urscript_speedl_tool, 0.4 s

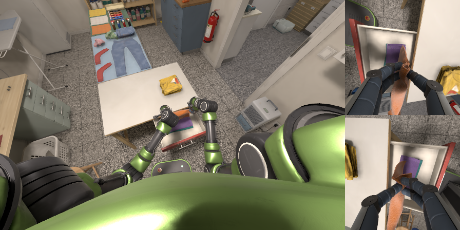R 139 752 430, -10 98 19, 55 21 -81, 0, tips 0 -9 144, 12 4 146, -12 4 145. L -47 756 370, -3 98 21, -36 -21 91, 0, tips 0 10 146, 12 -7 147, -12 -6 147. Base. Head -9 63. Camera 1743, 0 89 45, 100 0 0

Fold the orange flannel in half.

speedl(in_tool([-0.060, -0.095, -0.110, 0.05, 0.01, -0.10]), a=5) # right
rq_move(255) # right
set_thumb([0.000, 0.000, 0.000]) # right
set_index([0.000, 0.000, 0.000]) # right
set_middle([0.000, 0.000, 0.000]) # right
speedl(in_tool([0.070, 0.081, -0.118, -0.03, 0.00, -0.05]), a=5) # left
rq_move(255) # left
set_thumb([0.000, 0.000, 0.000]) # left
set_index([0.000, 0.000, 0.000]) # left
set_middle([0.000, 0.000, 0.000]) # left
set_base([0.000, 0.000, 0.000])
set_head([0.00, 0.00])
